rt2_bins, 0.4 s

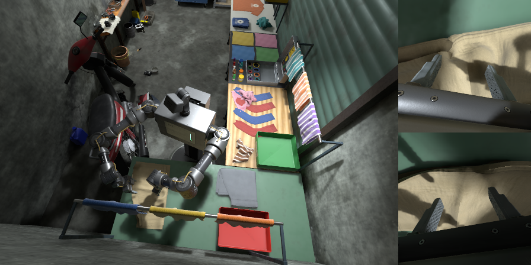R 527 -199 854, -14 29 -95, -77 -63 -8, 79. L 464 -16 853, 2 -1 -100, 100 -3 2, 76. Base. Camera 635 336 2278, -45 -18 -88, -41 91 2

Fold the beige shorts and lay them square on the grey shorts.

0 129 126 129 122 114 182 83 127 131 128 126 123 73 87 128 128 128
